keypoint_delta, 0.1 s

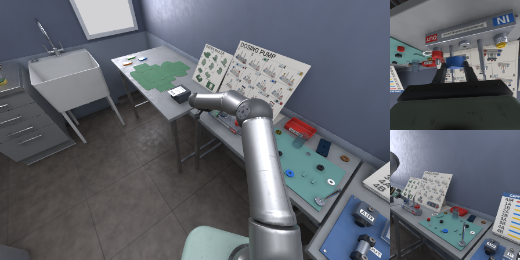R 166 605 694, 72 61 33, -42 0 91, 41. Base. Camera 729, 0 74 67, 100 0 0

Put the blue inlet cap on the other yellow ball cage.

R480500524486500549467500527 B500500500
